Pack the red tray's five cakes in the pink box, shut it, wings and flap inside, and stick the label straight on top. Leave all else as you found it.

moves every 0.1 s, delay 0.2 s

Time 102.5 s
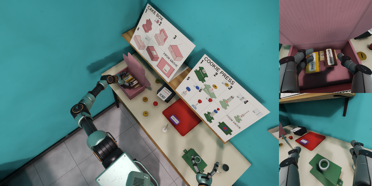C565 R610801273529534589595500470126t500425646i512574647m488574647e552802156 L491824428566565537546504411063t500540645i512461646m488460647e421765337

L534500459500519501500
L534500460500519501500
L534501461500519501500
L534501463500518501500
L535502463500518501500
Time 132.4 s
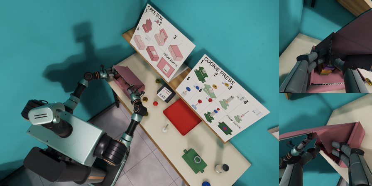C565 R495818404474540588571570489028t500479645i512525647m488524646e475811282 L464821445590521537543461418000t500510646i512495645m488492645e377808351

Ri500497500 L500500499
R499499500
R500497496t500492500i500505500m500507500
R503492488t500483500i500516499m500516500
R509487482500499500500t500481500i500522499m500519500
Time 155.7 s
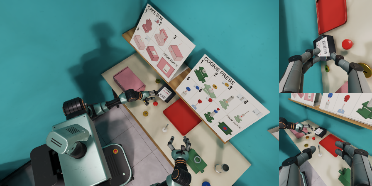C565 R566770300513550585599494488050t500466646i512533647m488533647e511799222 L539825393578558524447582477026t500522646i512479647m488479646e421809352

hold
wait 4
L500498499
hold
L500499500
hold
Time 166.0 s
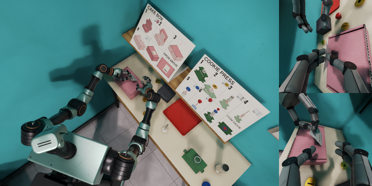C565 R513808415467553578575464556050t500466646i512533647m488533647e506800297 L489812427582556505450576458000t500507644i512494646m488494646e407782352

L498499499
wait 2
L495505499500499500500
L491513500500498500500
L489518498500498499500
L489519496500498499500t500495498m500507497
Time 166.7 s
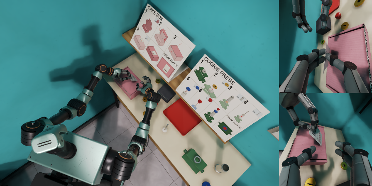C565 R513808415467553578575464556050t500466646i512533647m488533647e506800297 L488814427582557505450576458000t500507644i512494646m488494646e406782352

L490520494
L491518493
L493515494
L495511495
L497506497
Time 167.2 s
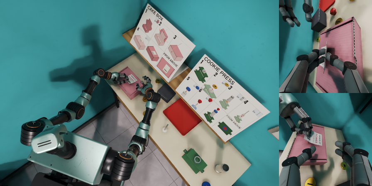C565 R513808415467553578575464556050t500466646i512533647m488533647e506800297 L483824426583556507452576457000t500507644i512494646m488494646e403788348

L498502498
hold
hold
hold
R495503507
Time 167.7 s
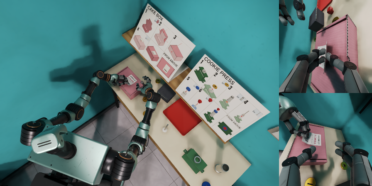C565 R513808415467553578575464556050t500466646i512533647m488533647e506800297 L482828425583556508452576457000t500507644i512494646m488494646e402789347

R492508517500499500500
R489513528
R486517535500499500500
R485519536
R487519532501499500500
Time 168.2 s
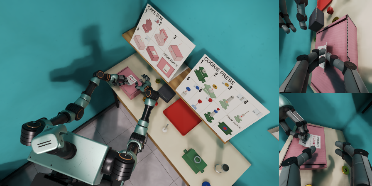C565 R510812422466553578574464557050t500466646i512533647m488533647e504797303 L482828425583556508452576457000t500507644i512494646m488494646e402789347

R491519523
R494519514500500499500
R497518506
R499514501
R499508499
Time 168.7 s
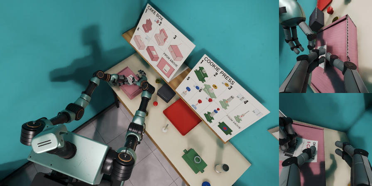C565 R504823437465553577573464558050t500466646i512533647m488533647e501788315 L482828425583556508452576457000t500507644i512494646m488494646e402789347

hold
hold
hold
R499499498
R499501498
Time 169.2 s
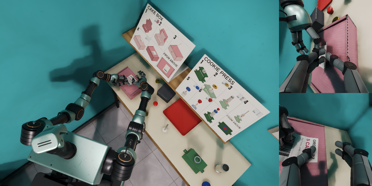C565 R504827438465553577573464558050t500466646i512533647m488533647e501787316 L482828425583556508452576457000t500507644i512494646m488494646e402789347

hold
R500502499
hold
R500502499500500500500
hold
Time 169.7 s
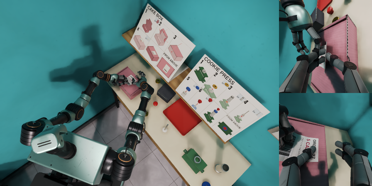C565 R503828438465553577573464558050t500466646i512533647m488533647e501787316 L482828425583556508452576457000t500508644i512494646m488494646e402789347

Rt500499500
hold
hold
hold
hold
Rt500498500 Lt500497499i500503499m500503499
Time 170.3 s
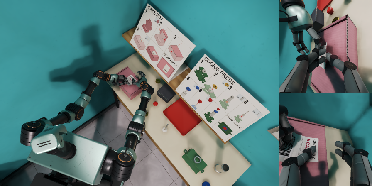C565 R503828438465553577573465558049t500467645i512533647m488533647e502786317 L482828425583556508452576457000t500508644i512494646m488494646e402789347

L500498499t500501500i500501500m500501500
L500497500t500502500i500498500m500498500
Lt500503500i500497500m500497500
Rt500498501 Lt500504500i500496500m500496500
R500502498 Lt500504500i500496500m500496500
R500504498 Lt500503500i500497500m500497500
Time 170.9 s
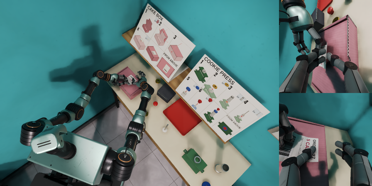C565 R503828438465553577574464558050t500466645i512533647m488533647e502786317 L482827425583556508452576457000t500510645i512493646m488493646e402789347

R500505498 Lt500502500
R500506499 L499499498
R501507499 L498499497
Rt500497501 L496499496
L494498495
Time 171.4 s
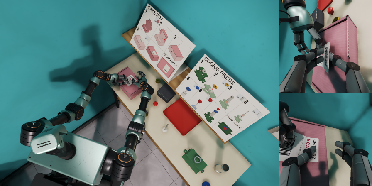C565 R503828438465552577574465558049t500467645i512533647m488533647e502786317 L482827425583556508452577457008t500514645i512489646m488489646e402789347

L492496493t500499499
L490495491
L487495489
L483494487t500498498
R501506498 L479493484
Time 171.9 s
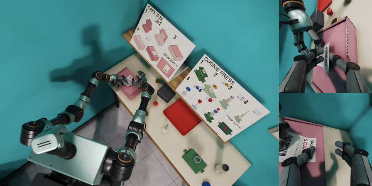C565 R503828438464552577574465558052t500464646i512533647m488533647e502786317 L480826423583556508452577457009t500515645i512489646m488489646e401792344

R500502498 L477491482t500504499i500494500m500495500
R500497498 L475482479t500515501i500486500m500486501
R498494497500499499500 L474474477t500525501i500480500m500480501
R484494493500495499500t500498500 L476474479t500525500i500484500
R472497490501491499500t500501500 L480479482t500519499m500490500
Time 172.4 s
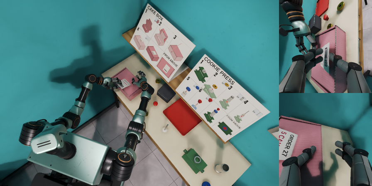C565 R503828438465553577574465558050t500466646i512533647m488533647e502787317 L469821414582556508452576457018t500519644i512483646m488484646e394800335

R477503492501492500500t500501499 L486486488t500511499
R490506496 L491492493t500505500
R499505499t500501500 L497496497t500500501
R501502499 Lt500497501
Lt500494501
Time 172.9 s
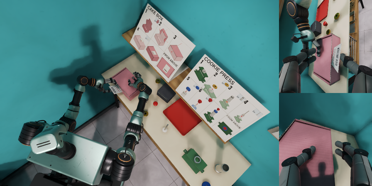C565 R495828435457553574567464565050t500466645i512533647m488533647e499789315 L459812406583556508452577457061t500546644i512467647m488467647e387804329

Lt500494501
Lt500494501
Lt500494501
hold
Lt500496500
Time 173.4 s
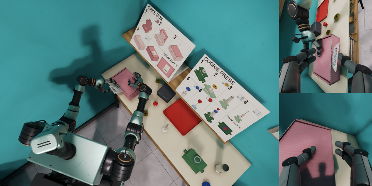C565 R495828435457552573567464565050t500466646i512533647m488533647e499788315 L459812405583556508452576457054t500539645i512467647m488467647e387804329

hold
hold
hold
Rt500499500 L501499500
Lt500501500
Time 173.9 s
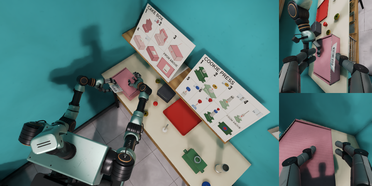C565 R495828435457552573567464565050t500466646i512533647m488533647e499788315 L459812405583556508452576457049t500534646i512467647m488467647e387804329

hold
hold
hold
Lt500501500
Lt500500499i500502500m500503500
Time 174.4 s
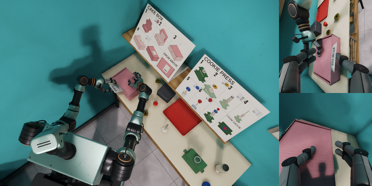C565 R495828435457552573567464565050t500466645i512533647m488533647e499788315 L460811406583556508452576457050t500534646i512467647m488467647e387804330

R501495499 L501495500i500505500m500505500
R501485498 L501489500t500499500m500505500
R504477494 L503485502t500500501i500505500m500506500
R507475487500501500500 L505485503i500505500m500506500
R514475477500503500500 L510490506t500501500i500505500m500506500
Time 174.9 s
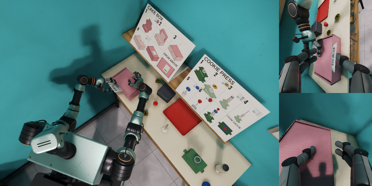C565 R495826435457553573567464565050t500465646i512533647m488533647e499789315 L460810406583556507452576457046t500534645i512471647m488471647e388804330

R520474469500504500500 L516496512i500505500m500506500
R522477468500504500500 L520502515i500505500m500506500
R520479472500503500500 L521504517500499500500i500505500m500506500
R515483478500502500500 L521504518i500505500m500506500
R509488485500502500500 L520504517i500505500m500506500
